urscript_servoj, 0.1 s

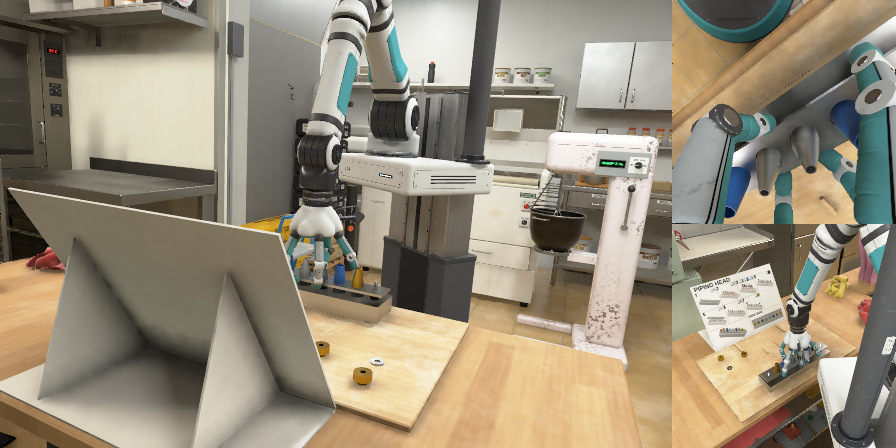R joints -35 34 123 -1 24 1, 404 241 67, -1 -2 -100, 82 57 -2, 55, tips 0 -26 147, 89 -29 146, 25 32 146, -24 33 146, -89 -29 145. Torso joints 821. Base. Camera 830 1071 361, -48 -85 -19, -87 48 6
servoj([-0.6120, 0.5996, 2.1477, -0.0122, 0.4126, 0.0220])
rq_move(166)
set_thumb([0.000, -0.026, 0.147])
set_index([0.089, -0.029, 0.146])
set_middle([0.025, 0.032, 0.146])
set_ring([-0.024, 0.033, 0.146])
set_little([-0.089, -0.029, 0.145])
set_torso([0.821])
set_base([0.000, 0.000, 0.0000])

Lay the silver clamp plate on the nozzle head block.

servoj([-0.6125, 0.5966, 2.1483, -0.0122, 0.4143, 0.0223])
rq_move(188)
set_thumb([0.000, -0.024, 0.146])
set_index([0.089, -0.029, 0.145])
set_middle([0.025, 0.031, 0.146])
set_ring([-0.024, 0.032, 0.146])
